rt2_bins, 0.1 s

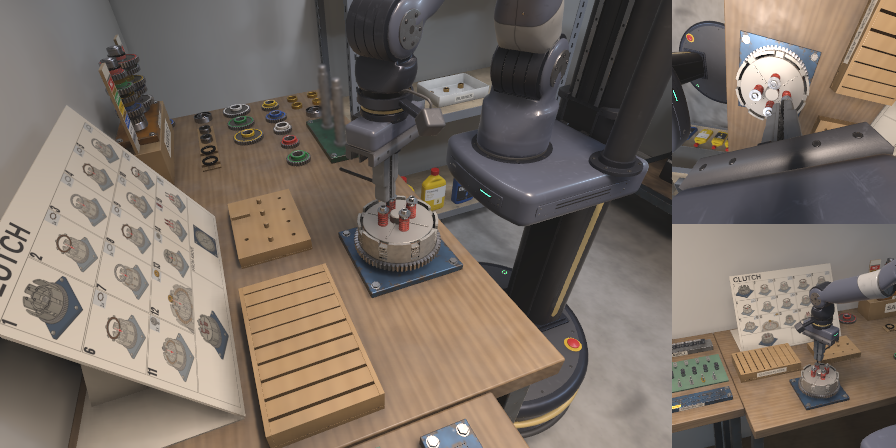R 438 184 1011, 0 0 -100, 87 50 0, 4. Base. Camera 635 631 1344, -20 -75 -63, -95 31 -8

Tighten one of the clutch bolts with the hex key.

0 127 128 127 128 129 174 254 128 128 128
